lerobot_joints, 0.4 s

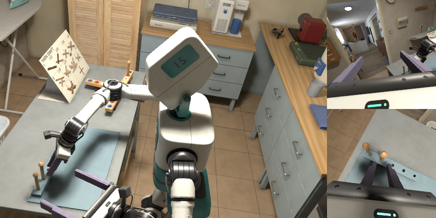R joints 90 1 -89 73 -113 79 62, 576 80 92, 42 9 -90, 22 -98 1, 36. L joints -5 56 64 123 -78 69 -16, 417 404 405, 90 -43 -7, -44 -89 -10, 128. Torso joints 354. Base. Camera 223 953 1151, -7 -79 -61, -99 -1 13
{"right_j1.pos": 90.1, "right_j2.pos": 0.6, "right_j3.pos": -88.7, "right_j4.pos": 73.4, "right_j5.pos": -112.7, "right_j6.pos": 79.1, "right_j7.pos": 61.8, "right_grip.pos": 28, "left_j1.pos": -5.5, "left_j2.pos": 55.8, "left_j3.pos": 63.8, "left_j4.pos": 123.5, "left_j5.pos": -77.5, "left_j6.pos": 68.8, "left_j7.pos": -15.8, "left_grip.pos": 100, "t1.pos": 354.4, "forward.pos": 0.0, "left.pos": 0.0, "turn_left.pos": 0.0}

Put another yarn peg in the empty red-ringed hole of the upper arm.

{"right_j1.pos": 89.7, "right_j2.pos": 0.8, "right_j3.pos": -88.8, "right_j4.pos": 73.2, "right_j5.pos": -113.2, "right_j6.pos": 78.3, "right_j7.pos": 61.7, "right_grip.pos": 28, "left_j1.pos": -5.5, "left_j2.pos": 55.8, "left_j3.pos": 63.8, "left_j4.pos": 123.5, "left_j5.pos": -77.4, "left_j6.pos": 68.8, "left_j7.pos": -15.8, "left_grip.pos": 100, "t1.pos": 354.4, "forward.pos": 0.0, "left.pos": 0.0, "turn_left.pos": 0.0}
